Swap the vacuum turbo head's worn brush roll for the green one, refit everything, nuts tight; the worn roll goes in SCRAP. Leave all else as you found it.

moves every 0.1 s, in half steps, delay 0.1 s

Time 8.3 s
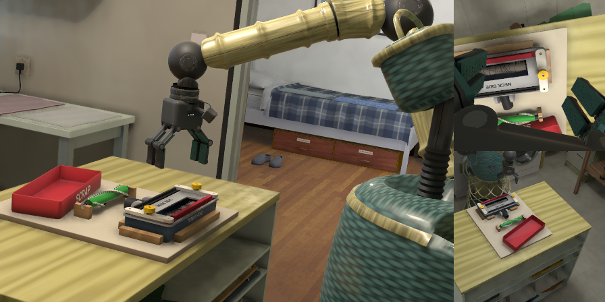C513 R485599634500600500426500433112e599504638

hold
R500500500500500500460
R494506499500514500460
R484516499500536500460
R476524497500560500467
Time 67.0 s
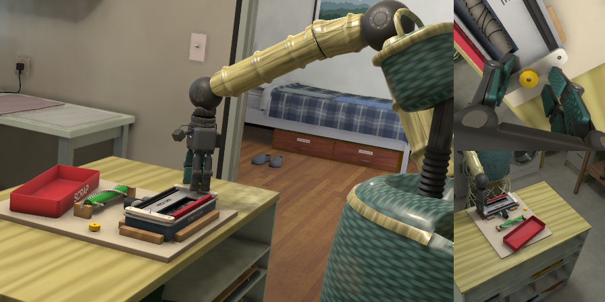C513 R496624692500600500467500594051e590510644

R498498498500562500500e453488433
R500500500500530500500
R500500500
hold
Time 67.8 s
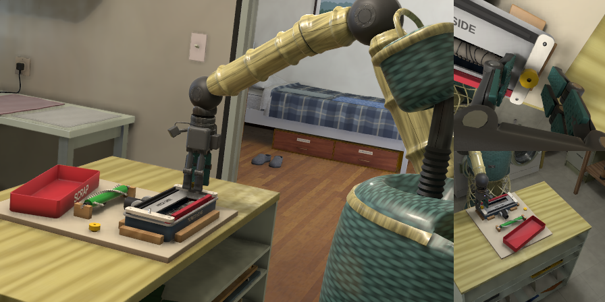C513 R496624692500600500524500597051e581508631

R500498500500498500465
hold
hold
R500500500500484500500
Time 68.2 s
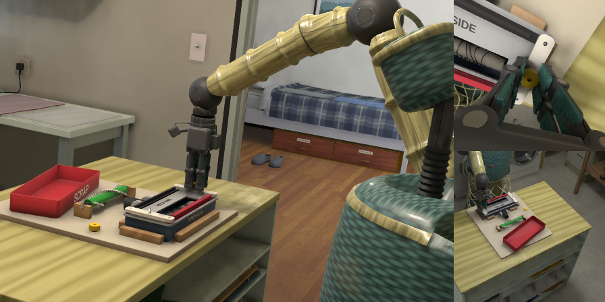C513 R497624692500600500524500597022e581508632

R500500500500442500500
R502500500500404500500e548512563
R502500500500390500500
R500500500500390500500e553524577
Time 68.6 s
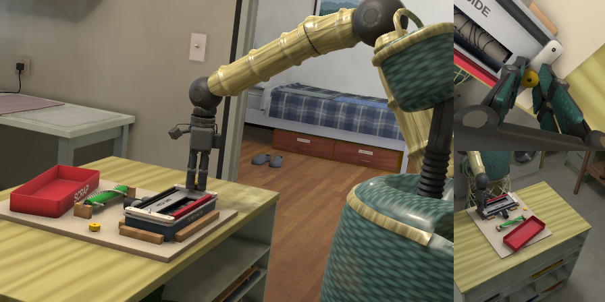C513 R496624692500600500484500599022e587509639

R500500500500390500500
R502500500498390500500e545532575
R502500500498390498500e543538575
R500502500498390498500
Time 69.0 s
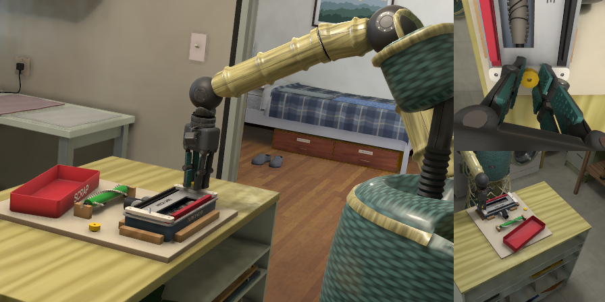C513 R496624692500600501416500554022e597514654

R500502500498390500500e535544565
R500502500498392500500
R500502500498390498500e528548561
R500502500498390498500
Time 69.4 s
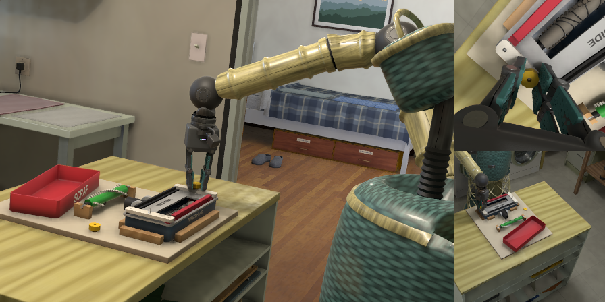C513 R496624692500600501404500473022e605523668

R500502500498390498500e522548552
R500502500498390498500
R500502500498388498500e516548542
R500502500500388500500
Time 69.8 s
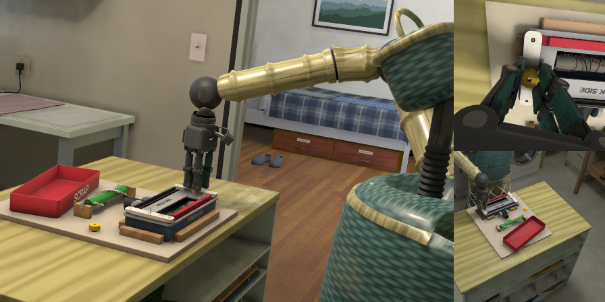C513 R496623692500600500455500411022e610533679

R500502500500390500500e511544535
R500504500498390500500
R500504500498394500500e508542530
R500504500500394500500
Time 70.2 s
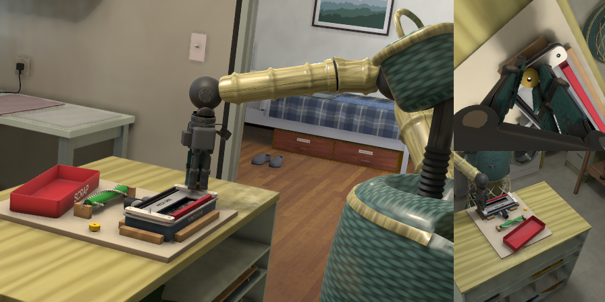C513 R496623692500600500536500407021e613543687

R500504500498394500500e505540526
R500504500498394500500
R500504500498394500500e503540523
R500504500498396500500
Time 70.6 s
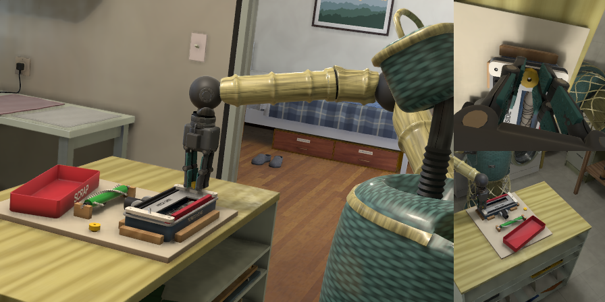C513 R496623692500600501592500461021e615551692

R500504500498394500500e500538520
R500504498498394500500
R500504498498394500500e499534516
R500504498498396500500
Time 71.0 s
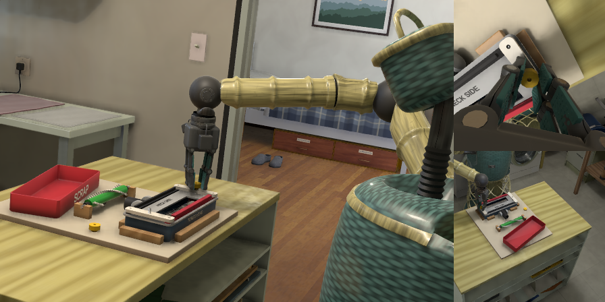C513 R496623692500600500592500539021e616558696

R500504500498394500500e497532514
R500504500498396500500
R500504500498426500500
Re499512506
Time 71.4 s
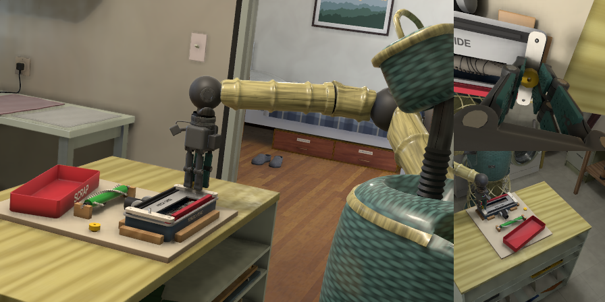C513 R496623692500600501546500589021e616564699

R500504500500494500500
hold
R500504500498500500530
hold
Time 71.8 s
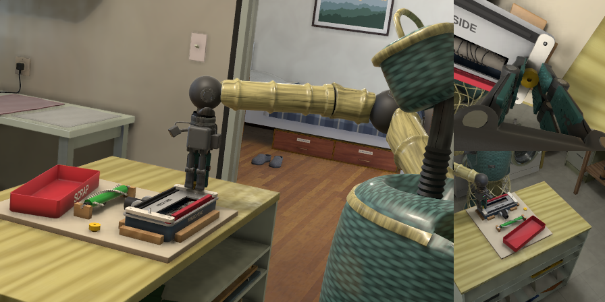C513 R496623693500600501523499597021e616566700

R498502498500502500500
hold
hold
R500500498500532500500
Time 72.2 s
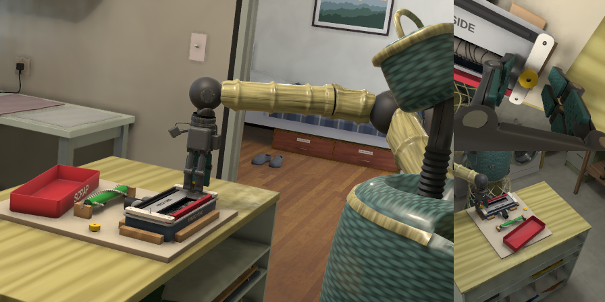C513 R496623693500600500524500597052e616566700

R500500500500576498500e500482492
R500498498500598498500
R498500498500604500500e501472488
R500500500502606500500
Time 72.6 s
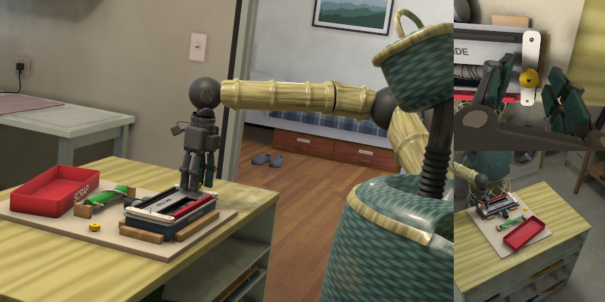C513 R496623693500600500557500582052e615562698

R502500500502606498500e499470485
R500498500500606500500
R500498498500606500500e499470484
R500498500502606500500
